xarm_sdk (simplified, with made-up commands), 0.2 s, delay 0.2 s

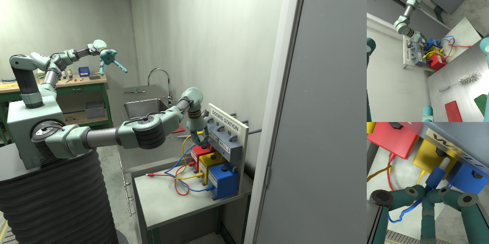R 608 -375 1078, 18 -4 -98, -26 -97 0, 0, tips 0 -13 145, 4 5 142, -2 2 146. L 445 197 1391, 2 -93 -38, -89 16 -43, 142, tips 0 82 147, 71 -41 147, -71 -41 147. Base. Camera 51 -1006 1580, 54 73 -42, 80 -60 -2
right.set_servo_cartesian([608.2, -375.3, 1078.5, -179.9, -10.5, -14.8])
right.set_gripper_position(0)
right.move_thumb(0.0, -13.5, 145.3)
right.move_index(4.1, 4.8, 141.6)
right.move_middle(-2.0, 1.8, 145.9)
left.set_servo_cartesian([445.4, 196.5, 1391.3, -131.0, -55.0, -143.4])
left.set_gripper_position(850)
left.move_thumb(0.0, 82.0, 146.6)
left.move_index(71.1, -41.0, 146.5)
left.move_middle(-71.1, -41.0, 146.5)
base.move(0.0, 0.0, 0.0)

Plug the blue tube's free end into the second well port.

right.set_servo_cartesian([613.5, -387.6, 1074.9, -180.2, -10.0, -13.7])
right.set_gripper_position(161)
right.move_thumb(0.0, 11.5, 129.2)
right.move_index(-16.1, -9.4, 123.4)
right.move_middle(29.0, -17.2, 114.8)
left.set_servo_cartesian([445.5, 196.6, 1391.2, -130.9, -54.9, -143.5])
base.move(0.1, 0.0, 0.0)
